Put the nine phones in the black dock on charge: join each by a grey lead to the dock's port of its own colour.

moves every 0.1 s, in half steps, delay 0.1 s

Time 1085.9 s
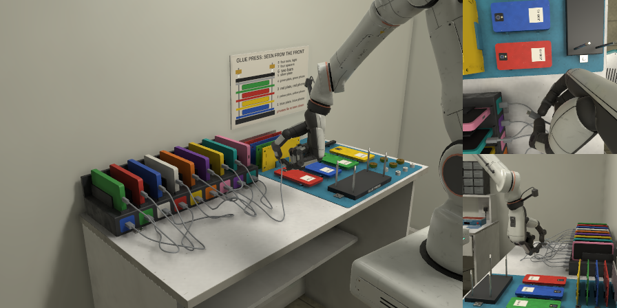C519 R534614552416555500554583509000t524553654i526581656m509564589r486560580l469559572e598494462

R491496517490476527500
R487492513488476529500
R485492511488478529500
R485496509490480529500
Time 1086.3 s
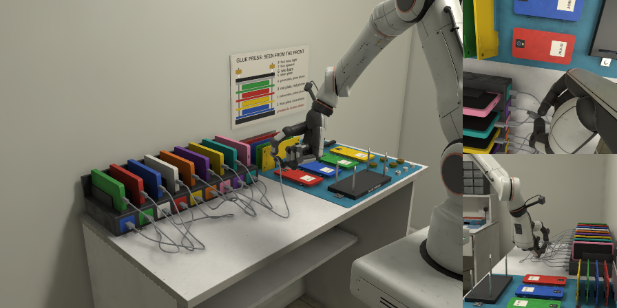C519 R531612555409537480535593510000t524553654i526581656m509564589r486560580l469559572e599501475

R489502507487482531500
R496506506488486529500
R504508504488490527500
R506508500490494521500
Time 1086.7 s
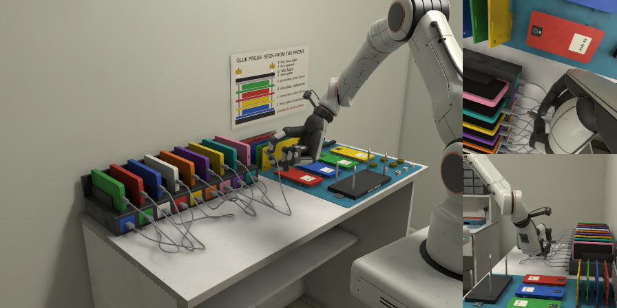C519 R529611556408515465514599505000t524553654i526581656m509564589r486560580l469559572e600512487

R506506498
R502500498498500504500
hold
hold
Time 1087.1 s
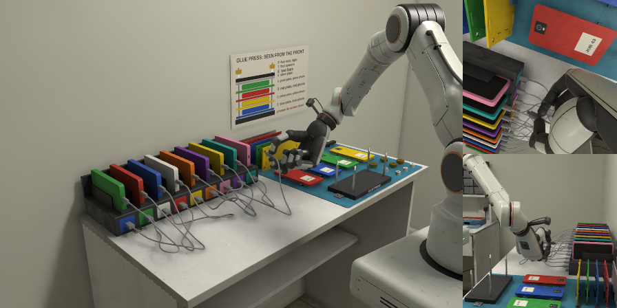C519 R530612556408504462504600501000t524553654i526581656m509564589r486560580l469559572e601517491

hold
hold
R500500496
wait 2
R500498498
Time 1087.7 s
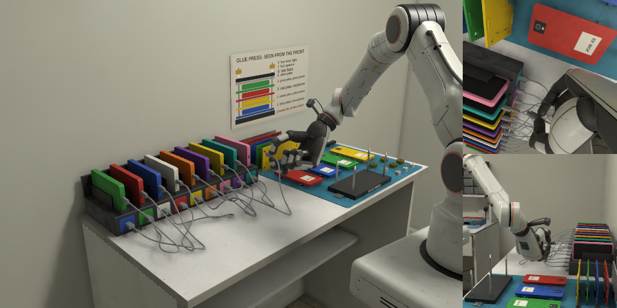C519 R530612556408504462505600500000t524553654i526581656m509564589r486560580l469559572e601517491

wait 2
R489500509500494498500
R480502521500490496500
R474510526500486496500
R474514526500484496500
